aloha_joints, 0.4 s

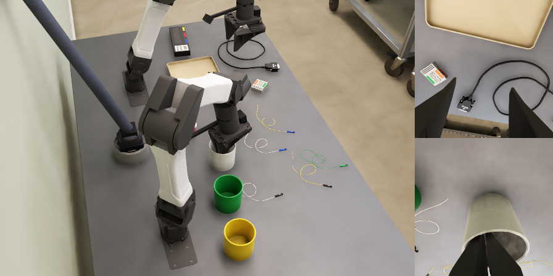R joints 45 -3 123 51 96 29, 233 -121 50, 19 5 -98, -27 96 -1, 4. L joints 0 23 76 79 89 1, 398 293 124, 3 -2 -100, -1 100 -2, 75. Camera -31 -917 977, 19 67 -72, 96 -27 0
[0.007, 0.402, 1.323, 1.387, 1.550, 0.020, 1.00, 0.785, -0.060, 2.153, 0.882, 1.669, 0.499, 0.05]

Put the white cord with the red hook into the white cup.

[0.007, 0.402, 1.323, 1.387, 1.550, 0.020, 1.00, 0.787, -0.058, 2.165, 0.856, 1.671, 0.503, 0.00]
